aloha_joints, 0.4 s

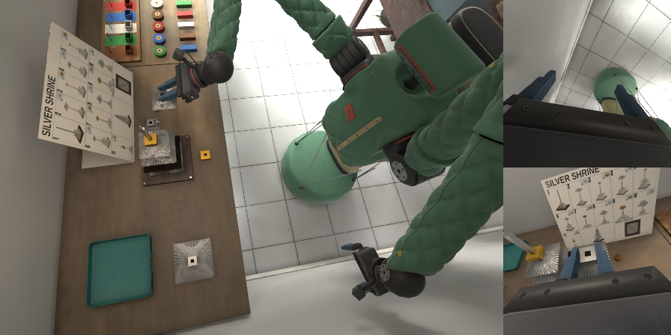R joints 125 53 -112 120 -132 76 87, 815 -271 236, 86 -20 -47, -23 -97 0, 29. L joints 167 -11 140 137 26 43 123, 440 455 131, 0 0 -100, 0 -100 0, 110. Torso joints 380. Base. Camera 772 230 880, -19 -25 -95, -92 38 9
[2.913, -0.197, 2.452, 2.385, 0.448, 0.748, 2.144, 1.00, 2.178, 0.924, -1.950, 2.098, -2.299, 1.318, 1.518, 0.26, 0.380, 0.000, 0.000, 0.000]

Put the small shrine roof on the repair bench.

[2.911, -0.196, 2.452, 2.386, 0.449, 0.745, 2.143, 1.00, 2.073, 0.982, -2.022, 2.174, -2.476, 1.292, 1.619, 0.00, 0.380, 0.000, 0.000, 0.000]
